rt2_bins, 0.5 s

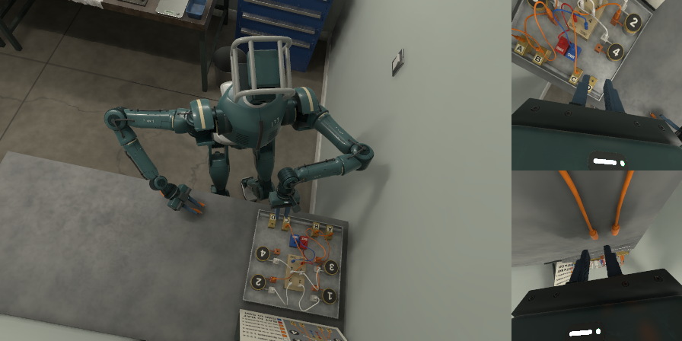R 295 -292 824, 50 65 -57, -80 60 0, 27. L 447 33 1012, 39 -3 -92, -8 -100 0, 27. Base. Camera 727 -292 2203, -37 20 -91, 23 96 12

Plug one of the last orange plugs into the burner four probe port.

0 127 128 113 128 128 128 193 128 128 128 128 128 128 192 128 128 128
